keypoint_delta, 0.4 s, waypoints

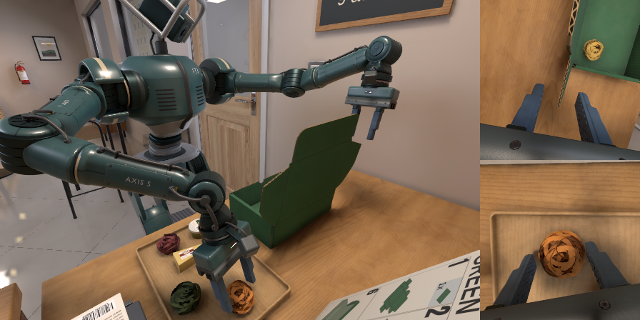R -12 401 298, 23 96 -16, -61 1 -79, 63. L 327 184 591, -17 97 -16, -62 2 78, 41. Base. Camera 1235, -1 40 92, 100 2 0

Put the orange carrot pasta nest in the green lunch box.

R500506500500500500500500500 L500500500 B500500500
